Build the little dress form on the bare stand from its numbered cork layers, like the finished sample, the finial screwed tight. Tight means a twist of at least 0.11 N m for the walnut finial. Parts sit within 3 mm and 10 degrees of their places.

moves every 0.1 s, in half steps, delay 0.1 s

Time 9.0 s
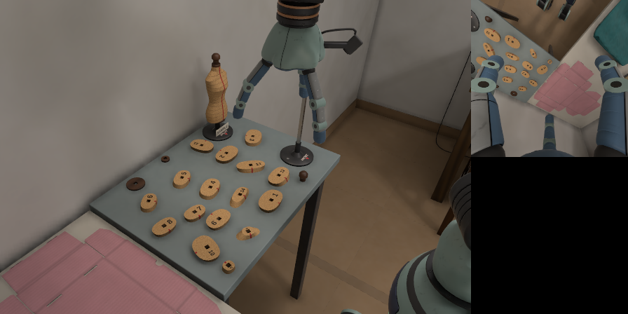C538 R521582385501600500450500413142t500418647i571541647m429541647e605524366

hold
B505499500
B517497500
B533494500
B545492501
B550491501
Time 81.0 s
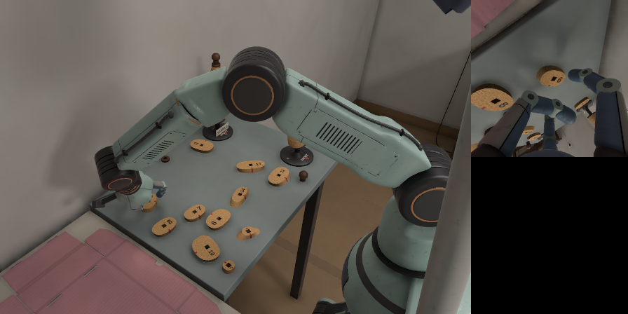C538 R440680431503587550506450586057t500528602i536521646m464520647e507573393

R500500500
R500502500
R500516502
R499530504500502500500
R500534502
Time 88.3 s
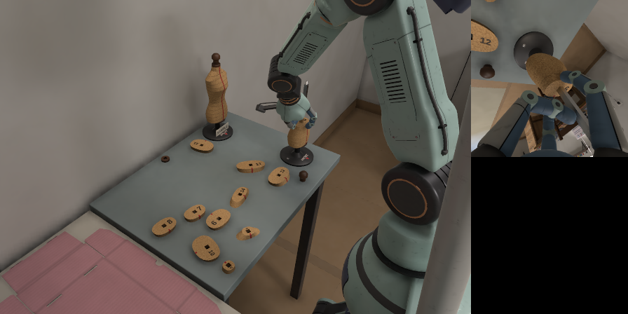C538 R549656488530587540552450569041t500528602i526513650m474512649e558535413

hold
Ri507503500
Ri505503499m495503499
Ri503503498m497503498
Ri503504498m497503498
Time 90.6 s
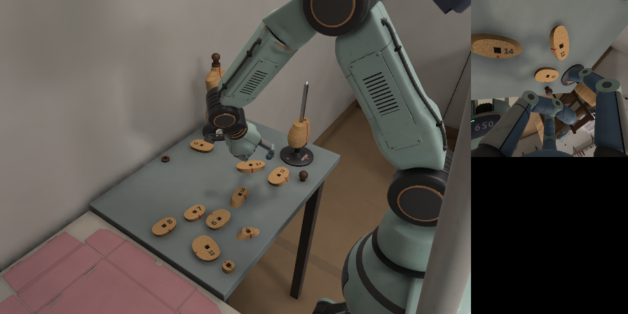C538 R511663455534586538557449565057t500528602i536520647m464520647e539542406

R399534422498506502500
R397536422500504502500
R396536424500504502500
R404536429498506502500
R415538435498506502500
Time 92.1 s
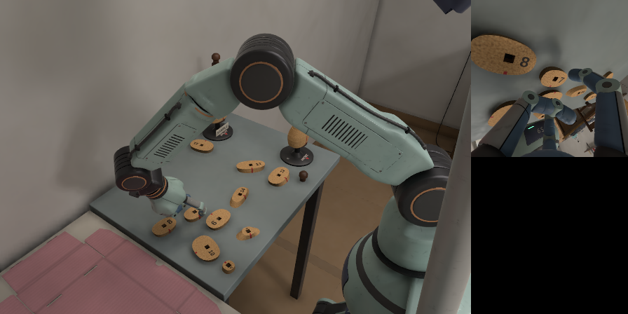C538 R469681422536587535562450560057t500528602i536520647m464520647e510568394

R500530502500502502500
R500520500
hold
hold
hold
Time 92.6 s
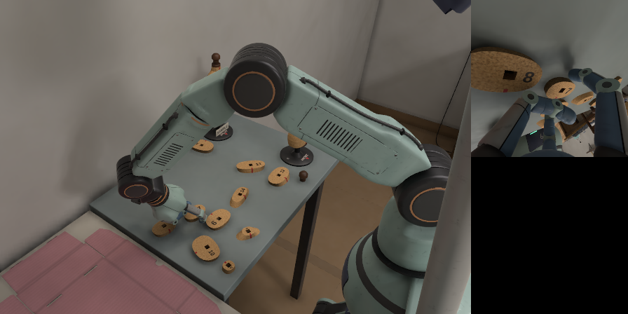C538 R469687423536587534564451559057t500528602i536520647m464520647e508572395

Ri493496500m507497500
Ri496498502m504498502
Ri496498501m504498501
Ri496498501m504498501
Ri494497500m505497500
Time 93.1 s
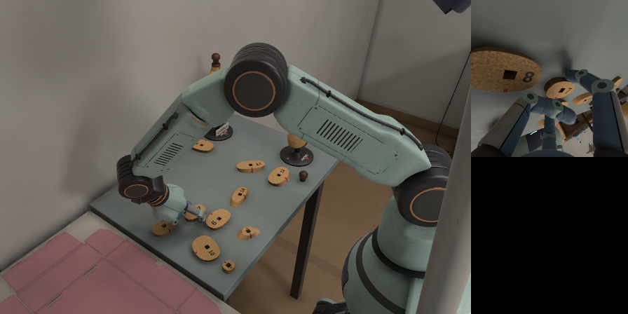C538 R469687423536587534564451559051t500528602i532518648m469518648e508572395

Ri494497500m505497500
Ri494497500m506497500
Ri494497500m506497500
Ri494497500
Ri493496499m506497500
Rm507497499
hold
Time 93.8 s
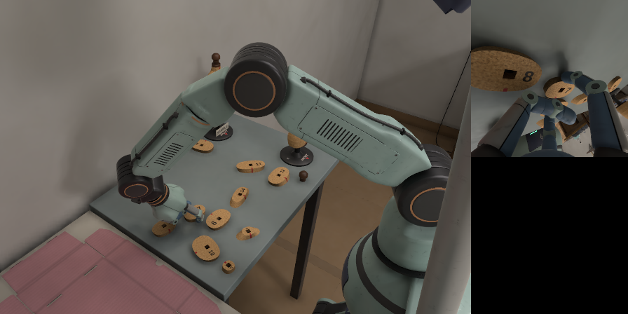C538 R469687423536587534564451559043t500528602i526515649m473515649e508572395

R500500502
R501490504i493498499
R505476509
R519452523500498498500
R533432537500496498500
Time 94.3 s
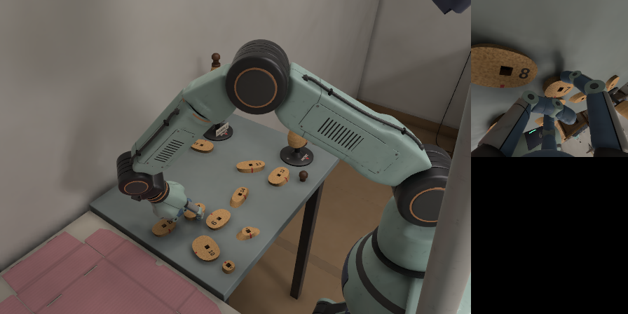C538 R469684424536587534564451559042t500528602i526513650m474513649e509570395

R551418550502494498500
R568414557502494498500
R578414558500496498500
R582416559500496498500
R584418561502496498500
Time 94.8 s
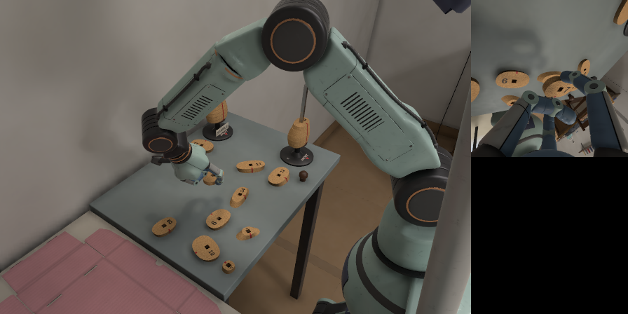C538 R484663438535586536560450562042t500528602i526513650m474513649e526551399

R586420562503496496500
R586420562503496496500
R586420562503496496500
R586420562503496496500
R587418564500496498500
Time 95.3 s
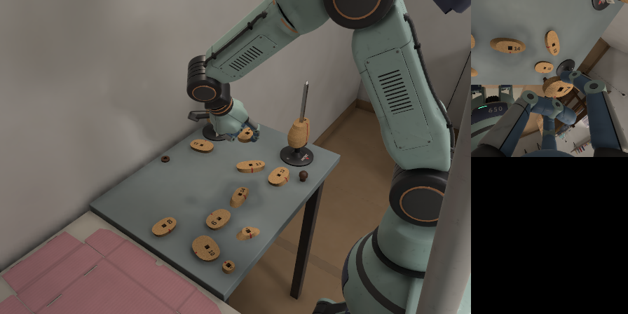C538 R507641455534586539557448564042t500528602i526513650m474513649e549535400

R587420564500496498500
R588424562503496496500
R589428564503496496500
R591434568500494498500
R591452568500494500500
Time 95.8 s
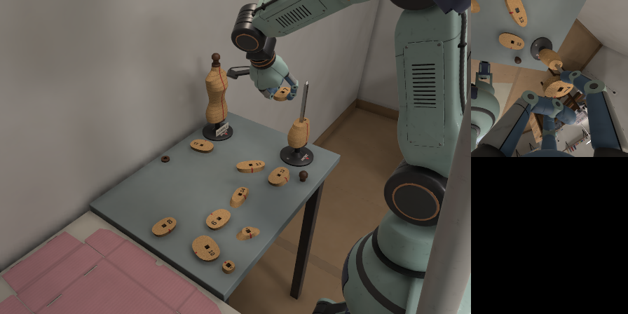C538 R531619472533585540554448566042t500528602i526513650m474513649e568527394

R587474568498496502500
R565496550498496502500
R540508532498496500500
R518508517
hold
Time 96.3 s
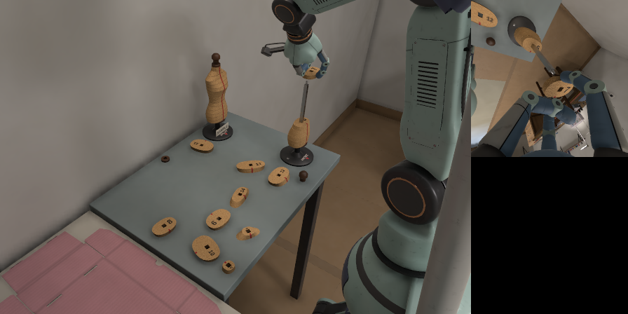C538 R551614487530587539552451570042t500528602i526513650m474513649e573526392

hold
hold
R490508500502504500500
R482516501502506500500
R484522500500506500500
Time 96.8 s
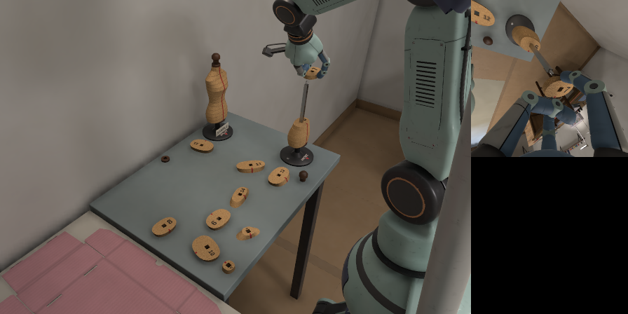C538 R551615488530587540552450569042t500528602i526513650m474513649e572526393

R492526499
R498526500
R500526500
R500530502
R500538500
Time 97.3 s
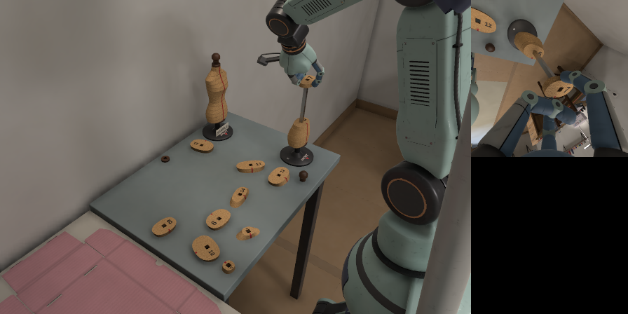C538 R548621488531587539554450567042t500528602i526513650m474513649e569527397

R500556500
R500570500
R500578500
R500576500
R500572500
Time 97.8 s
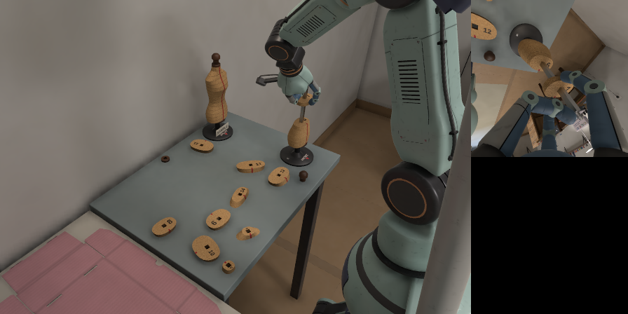C538 R548638488532587539554450568042t500528602i526513650m474513649e565530404

R498566500
R498548500
R500528500
R500514500
hold
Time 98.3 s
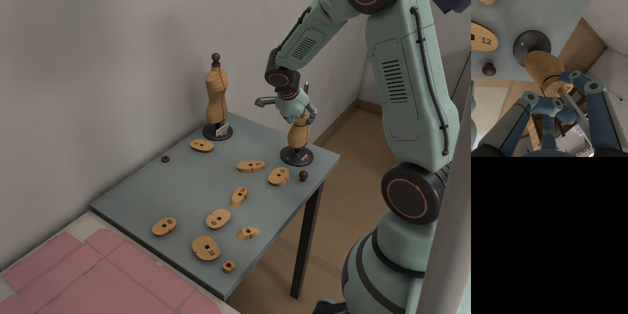C538 R548653488532587539554450567041t500528602i526513650m474513649e559535412

R500500500
hold
Ri507504500m493504500
hold
Ri507504500m493504500
Ri505504499m495504499
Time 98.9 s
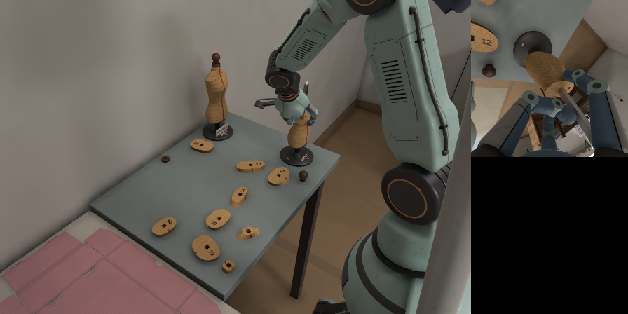C538 R548653488531587539554450568049t500528602i531516650m469516649e559535412

hold
Ri503503498m497503498
Ri504503498m497503498
hold
hold
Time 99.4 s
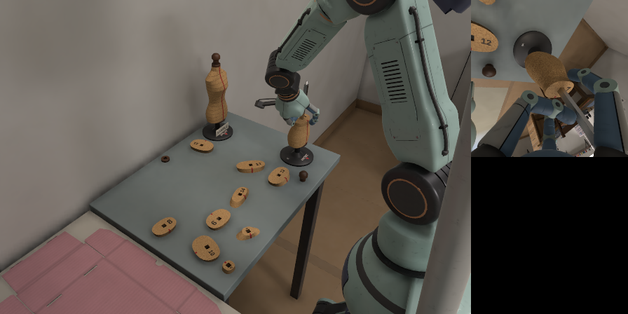C538 R548653488531587539554450568058t500528602i536520648m464520647e559535412

Ri501501499
hold
hold
R490496488
R476494474
R453496452502502500500
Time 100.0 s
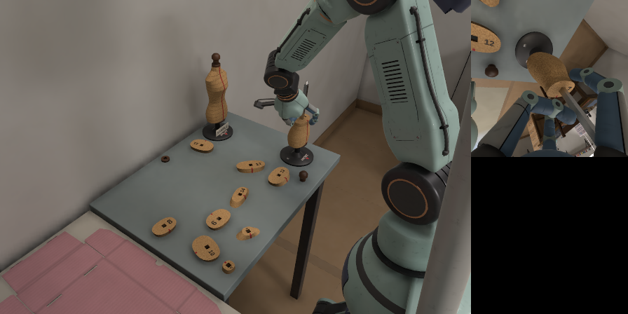C538 R547653486531587539554450567060t500528602i537521647m463521647e559535412

R431502435
R412512424500502500500
R406524423
R402530425498504500500
R402530427498504502500
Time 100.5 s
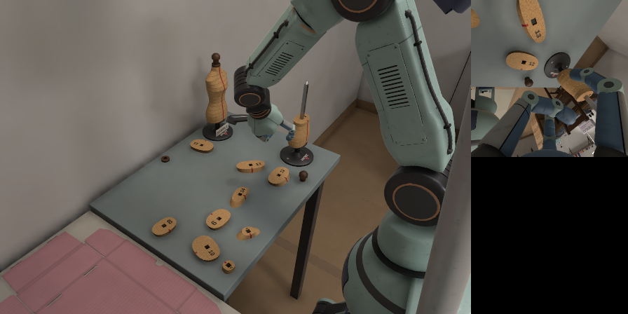C538 R526656467532586540555449566060t500528602i538521647m463521647e552536407

R400530424
R400528424498502502500
R400528424
R400528426498504502500
R402528427
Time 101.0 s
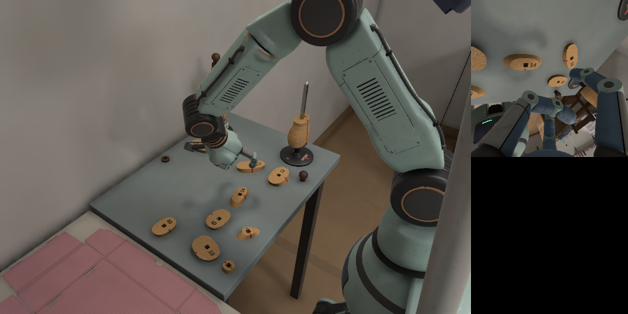C538 R499663447533586538557449565060t500528602i538521647m463521647e535544403

R400528426500502500500
R402526428500502500500
R402528428498502502500
R402530428498502502500
R404530429500502502500
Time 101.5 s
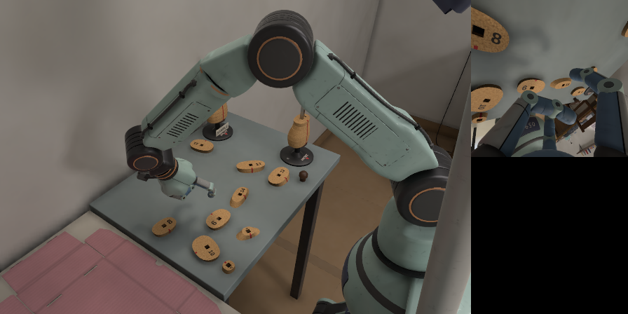C538 R472671426535586537559449563060t500528602i538521647m463521647e518558395

R409534434500502502500
R420534441500502502500
R442528457
R465520477
R483510489
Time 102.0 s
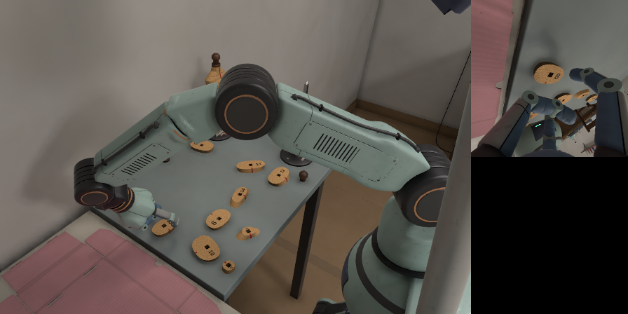C538 R451679410535586537560449562060t500528602i538521647m463521647e504578387

hold
R500500500
hold
R500502502
R499516504498502500500
R499530504
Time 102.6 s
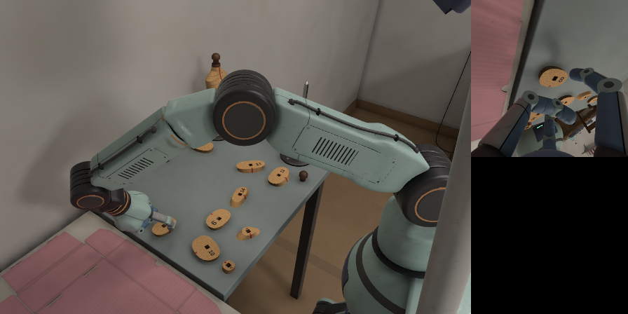C538 R450680410534586537560450562060t500528602i538521647m463521647e503580386

R499536504
R500532502
R500520502
hold
hold
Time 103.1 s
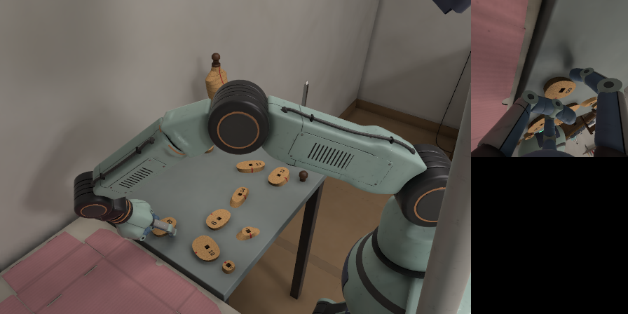C538 R450688410535587536560450562060t500528602i538521647m463521647e501585387

hold
Ri495497501m505497501
Ri496498502m504498502
Rm504498501
Ri495497501m506497501
Ri494496500m507496500
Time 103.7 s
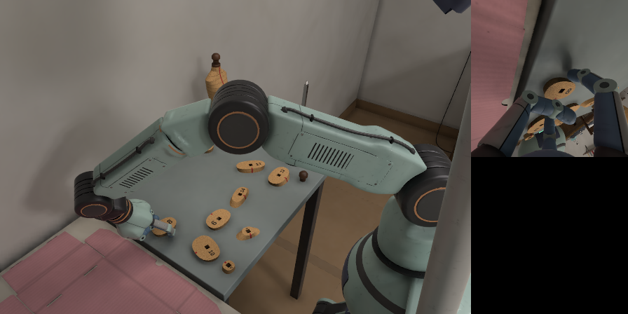C538 R450687411535587536561450562055t500528602i534520648m466519648e501585387

Ri493496500m507496500
Ri493496500m507496499
Ri493497499m507496499
Ri492497499m508497499
hold
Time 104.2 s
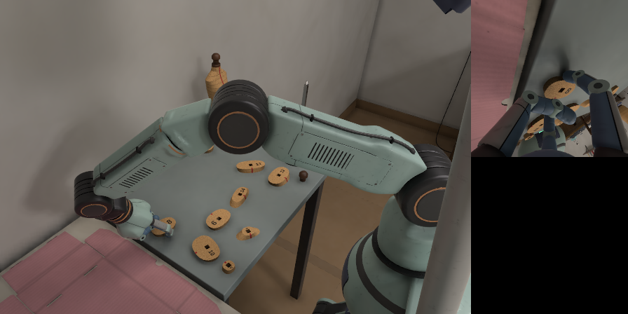C538 R450687411535587536561450562045t500528602i529516649m472515649e501585387

hold
R504490501
R509476505
R524452518
R544432531
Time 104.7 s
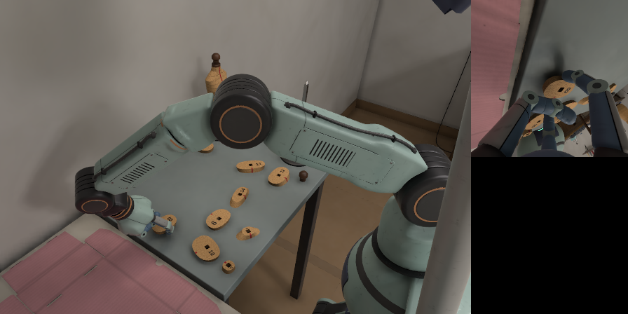C538 R451684411535587536560450562044t500528602i529515649m473514649e502582387

R562418546500498500500
R575414554500496498500
R586416562
R589422564500498498500
R591426564502496498500
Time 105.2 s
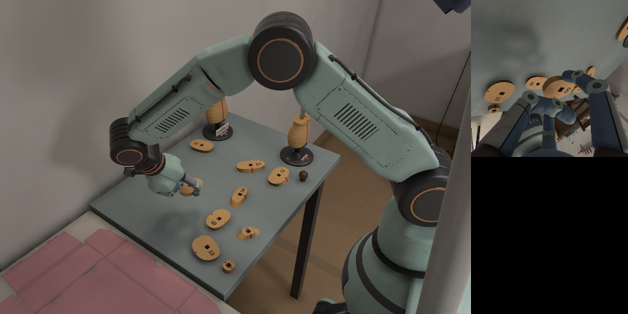C538 R470662425534587536559450564044t500528602i529515649m473514649e517558393

R593428567
R593432567501498496500
R595432569501496496500
R595430569
R593432567502498498500
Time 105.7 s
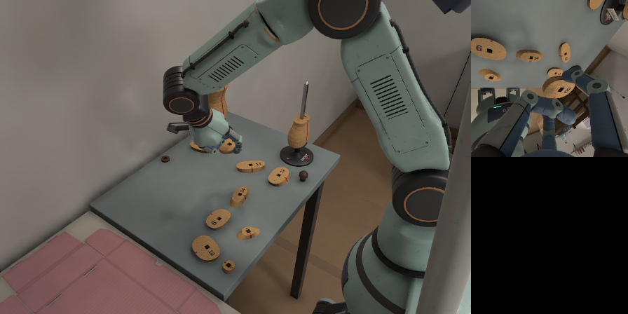C538 R496643444533587538557450565044t500528602i529515649m473514649e540539397

R595432569502496498500
R595432569
R597432569503498496500
R595436569503496496500
R594440571500496498500
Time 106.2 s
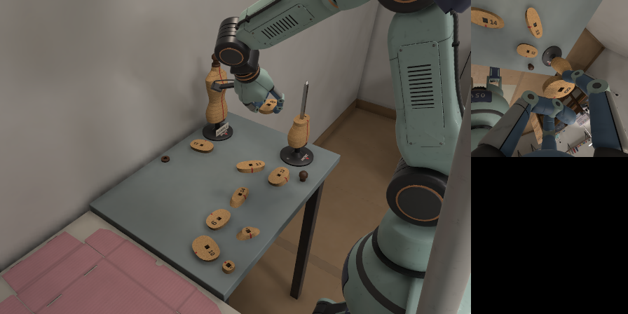C538 R522624463532586540554449567044t500528602i529515649m473514649e563529395

R598444573500496498500
R596456571500496498500
R591468568500498500500
R567482553500498500500
R541492535500498500500
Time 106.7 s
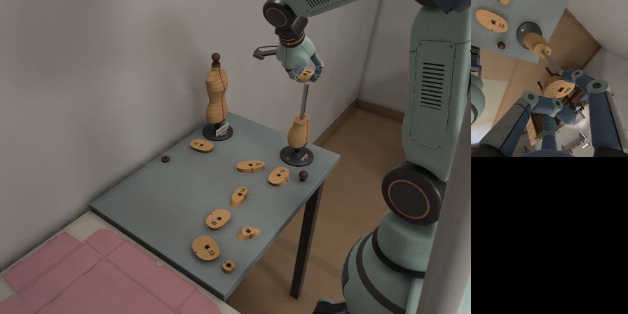C538 R547613481530587539553450569044t500528602i529515649m473514649e574525390

R518496517
R505498505
hold
hold
R497512510500498498500
R493524517
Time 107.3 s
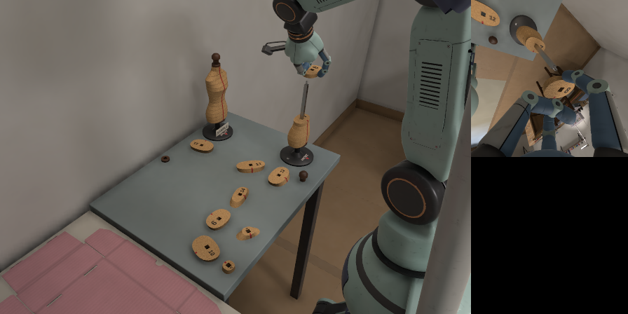C538 R550612484530587540552450569044t500528602i529515649m473514649e574525390

R493530517500498500500
R496530512502496500500
R497528504
R498526500
R500526500
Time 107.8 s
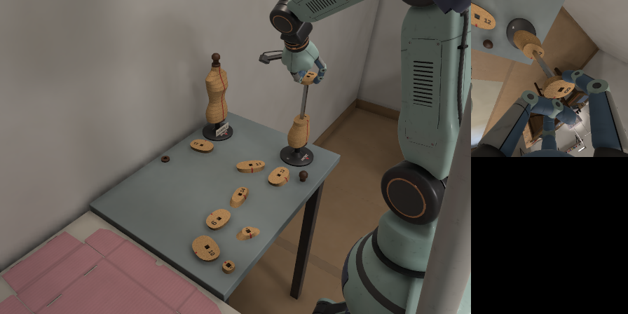C538 R549619488529586541550450570044t500528602i529515649m473514649e571527395

R500530500
R500546500
R500564500
R500572502
R500576500
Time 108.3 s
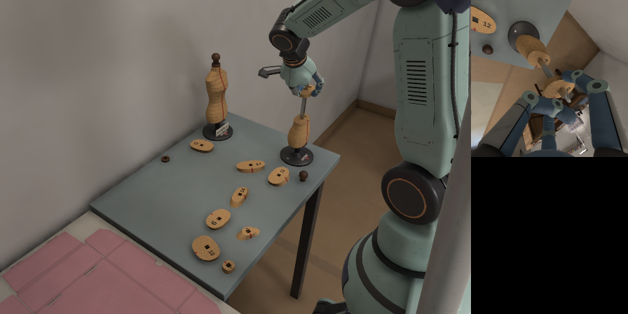C538 R549631488529586541550449570044t500528602i529514649m473514649e568528400

R500572500
R500568500
R500550500
R500530500
R502514500
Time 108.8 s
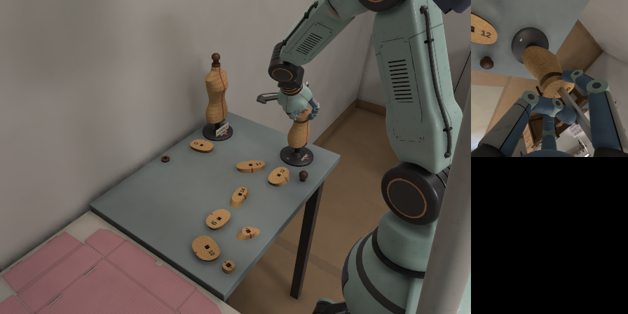C538 R549649488530586541550449570044t500528602i528514649m473513649e561533409

hold
R500500500
hold
Ri507504500m493504500
Ri508504501m492504501
Ri509505501m492505501
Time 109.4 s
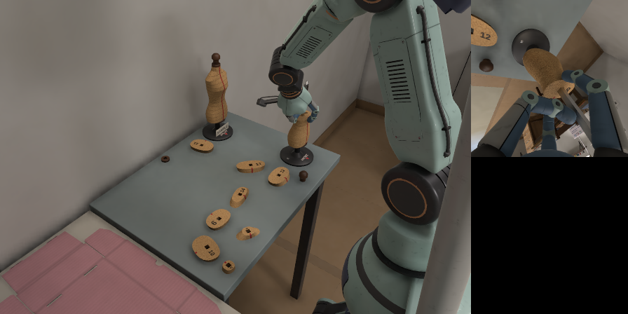C538 R549651488529586541550449570045t500528602i529514649m472514649e561533410

Ri506504500m494504500
Ri503504498m497504498
Ri503504498m497504498
Ri503504498m497503498
Rm496503498
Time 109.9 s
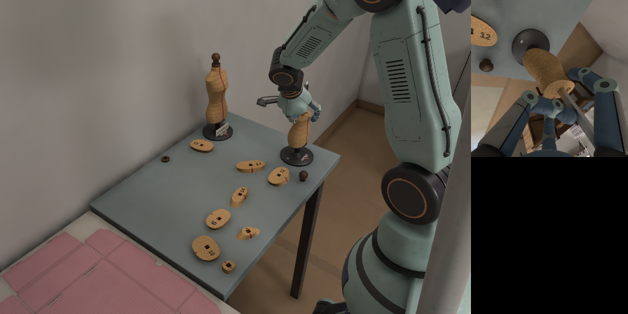C538 R549651488529586541550450570059t500528602i538521648m463520648e561533410

Ri502501499m497502499
hold
hold
hold
R492494489
R478490472500502500500
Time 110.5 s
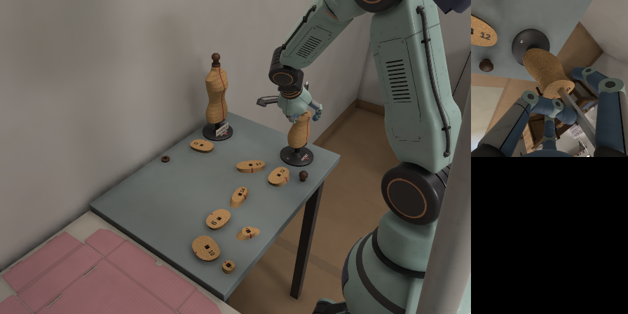C538 R549651488529586541550450570065t500528602i541523647m460523647e561533410

R457496447
R438508426500502498500
R425520418
R418534413500502500500
R418542411498502502500
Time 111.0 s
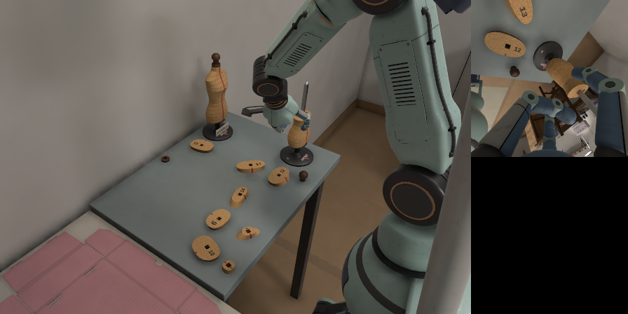C538 R536651472531586542550448569065t500528602i541523647m460523647e557533404

R419544409498502502500
R418542411498504502500
R416544410498504502500
R416544412
R416544410498502502500
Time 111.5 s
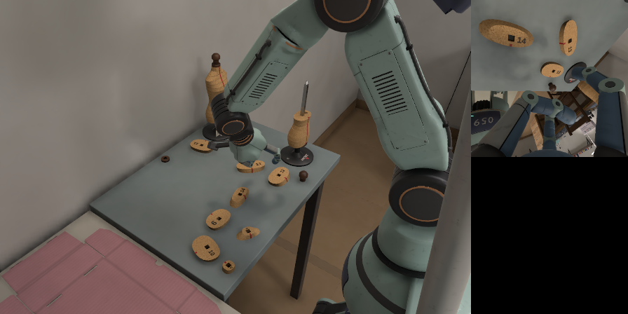C538 R514663448532586541552448568065t500528602i541523647m460523647e542539401

R418544411498504502500
R418544413498504502500
R421546417
R432544427498502502500
R452536446
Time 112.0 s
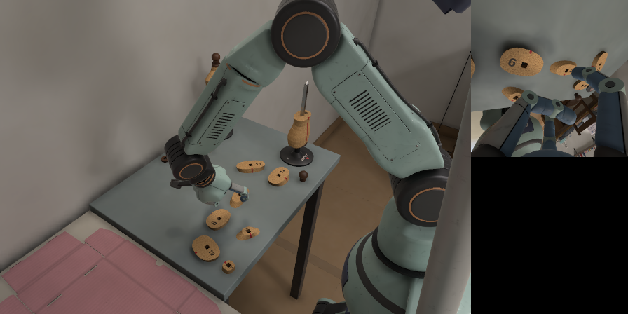C538 R492674424532586540554449567065t500528602i541523647m460523647e524550394

R470524469498502502500
R486512486
R497504495498500502500
R500500500
hold
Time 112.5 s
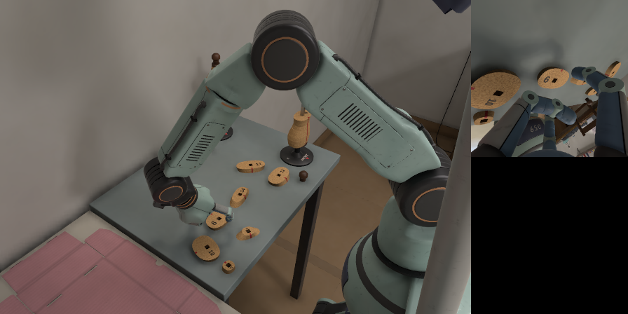C538 R485680416532587538555450567065t500528602i541523647m460523647e518556390

R500502500
R502516502
R501530504
R501534504
R502530502
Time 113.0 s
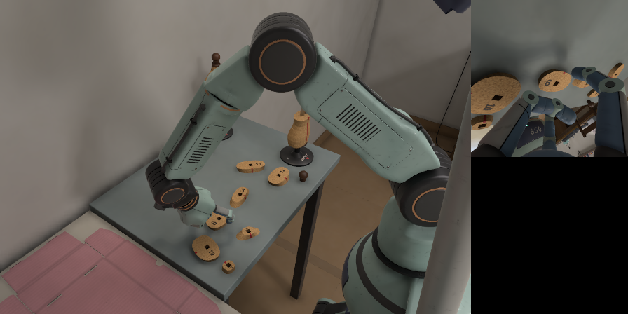C538 R485683416532587538555450567065t500528602i541523647m460523647e517558391

R500518500
hold
hold
hold
Ri493496500m506497501
Ri494497501
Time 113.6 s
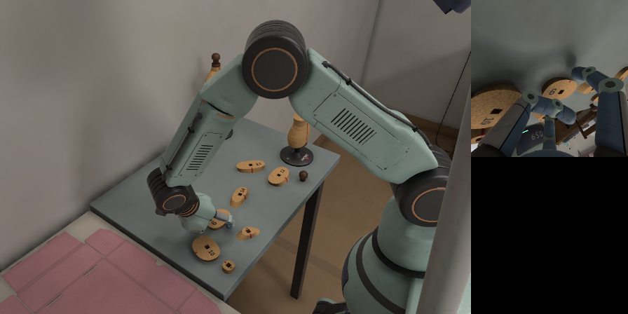C538 R485687417532587538555450567065t500528602i541523647m460523647e515561391

Ri494497501m506497501
Ri494497500m507496500
Ri493496500m507496500
Ri493496500m507496500
Ri493497499m507496499
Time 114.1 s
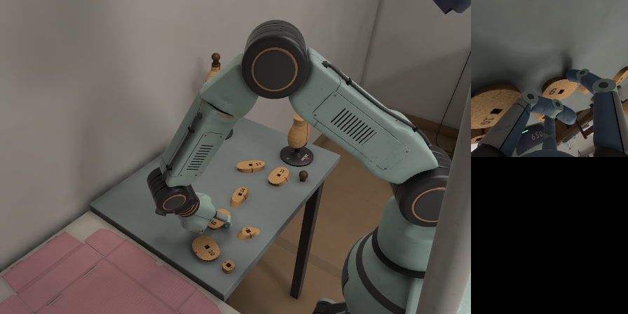C538 R485687417532587538555450567052t500528602i532518648m468518648e515561391

Ri492497499m508496499
hold
Rm507498499
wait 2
R500490500500498500500
R504476501500492502500
R512454504500474502500
